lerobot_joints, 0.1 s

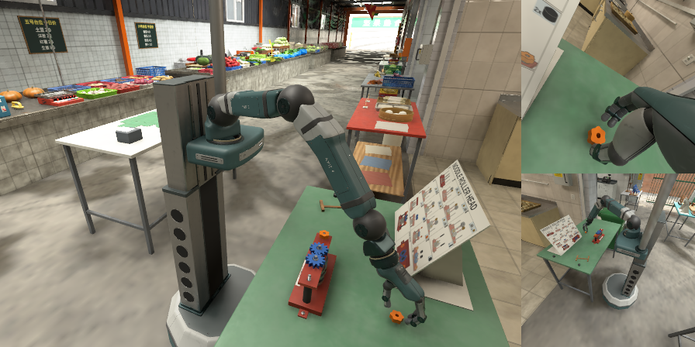R joints 24 70 69 4 0, 707 -271 36, -1 1 -100, 91 -41 -1, 40, tips 15 20 124, 24 74 125, 7 74 125. Torso joints 729. Base. Camera 590 -863 652, -37 82 -44, 91 41 1
{"j1.pos": 23.9, "j2.pos": 70.4, "j3.pos": 69.3, "j4.pos": 3.9, "j5.pos": 0.3, "grip.pos": 41, "thumb_x.pos": 15.1, "thumb_y.pos": 19.6, "thumb_z.pos": 124.0, "index_x.pos": 23.7, "index_y.pos": 74.3, "index_z.pos": 125.2, "middle_x.pos": 6.7, "middle_y.pos": 74.1, "middle_z.pos": 125.3, "t1.pos": 729.4, "forward.pos": 0.0, "left.pos": 0.0, "turn_left.pos": 0.0}

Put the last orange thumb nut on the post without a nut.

{"j1.pos": 23.9, "j2.pos": 72.5, "j3.pos": 67.9, "j4.pos": 3.1, "j5.pos": 0.3, "grip.pos": 35, "thumb_x.pos": 15.1, "thumb_y.pos": 21.6, "thumb_z.pos": 124.0, "index_x.pos": 23.7, "index_y.pos": 73.3, "index_z.pos": 125.2, "middle_x.pos": 6.7, "middle_y.pos": 73.2, "middle_z.pos": 125.3, "t1.pos": 729.4, "forward.pos": -0.1, "left.pos": 0.0, "turn_left.pos": 0.0}
